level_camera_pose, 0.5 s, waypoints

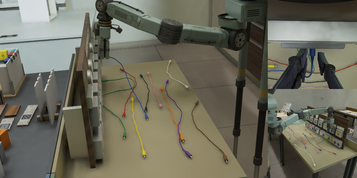R -184 540 1657, -11 99 -1, -11 0 99, 22. Base. Camera 723, -3 41 91, 100 7 0
R454635664489599499489500599022 B500500500

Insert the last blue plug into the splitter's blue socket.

R455631663489599499488500599022
